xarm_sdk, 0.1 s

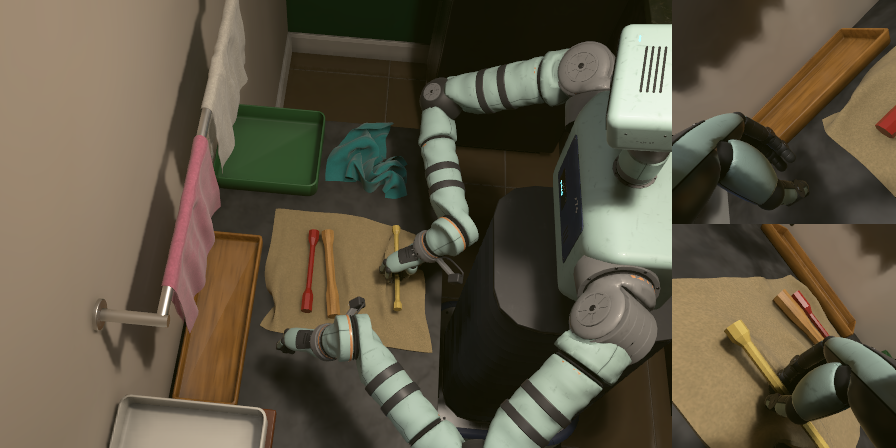R 347 27 19, 0 0 -100, 99 16 0, 1, tips 13 33 104, 18 46 105, 3 47 105. L 526 222 93, 0 -8 -100, -100 5 0, 21, tips 13 -22 105, 17 -56 105, 3 -56 105. Base. Camera 439 671 1471, 3 -46 -89, -100 -9 2
right.set_servo_cartesian([347.1, 27.3, 19.2, -179.7, 0.1, 99.4])
right.set_gripper_position(13)
right.move_thumb(12.9, 33.0, 103.9)
right.move_index(17.8, 46.3, 104.7)
right.move_middle(3.2, 47.3, 104.7)
left.set_servo_cartesian([526.5, 222.1, 93.3, 179.9, -4.8, -92.7])
left.set_gripper_position(224)
left.move_thumb(12.7, -22.2, 104.7)
left.move_index(17.4, -55.9, 105.2)
left.move_middle(3.2, -56.3, 105.5)
base.move(0.0, 0.0, 0.0)

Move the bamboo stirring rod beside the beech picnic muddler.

right.set_servo_cartesian([347.2, 27.3, 19.4, -179.8, 0.1, 99.4])
right.set_gripper_position(55)
right.move_thumb(13.0, 29.5, 104.4)
right.move_index(17.8, 49.4, 105.2)
right.move_middle(3.2, 49.8, 105.2)
left.move_thumb(12.8, -22.0, 104.7)
left.move_middle(3.2, -56.3, 105.4)
